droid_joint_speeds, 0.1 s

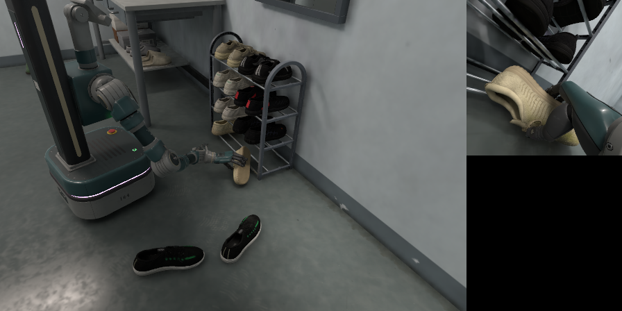R joints 15 32 -44 73 -51 -67 115, 579 -344 56, 52 -43 -74, 50 -55 67, 80, tips 24 2 125, 20 105 124, 3 89 126, -14 86 123, -31 86 110. Torso joints 52. Base. Camera -404 -1289 1057, 58 58 -57, 72 -70 2

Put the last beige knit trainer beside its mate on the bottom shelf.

[0.00, 0.00, 0.00, 0.00, 0.00, 0.00, 0.00, 0.32, 0.000, 0.000, 0.000, 0.000, 0.000, 0.000, 0.000, 0.000, 0.000, 0.000, 0.000, 0.000, 0.000, 0.000, 0.000, 0.000, 0.000, 0.000, 0.00]
